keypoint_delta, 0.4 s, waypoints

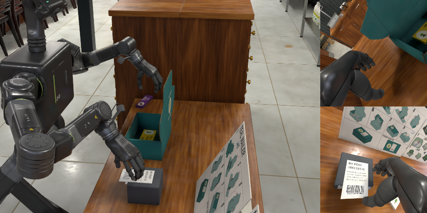R -109 806 1205, -1 99 11, 86 7 -51, 72, tips 15 3 125, 21 90 125, 4 91 126, -12 92 121, -27 93 108. L -58 778 1835, 4 100 8, -92 0 40, 65, tips 15 -7 124, 21 -86 125, 4 -86 125, -13 -87 121, -27 -89 109. Base. Camera 929, 0 43 90, 100 0 0

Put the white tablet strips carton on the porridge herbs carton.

R474516404523502520495499472t501501500i501499500m500500500r500500500l500500500 L500500500495500501504500498t500500500i500500500m500500500r500500500 B500500500
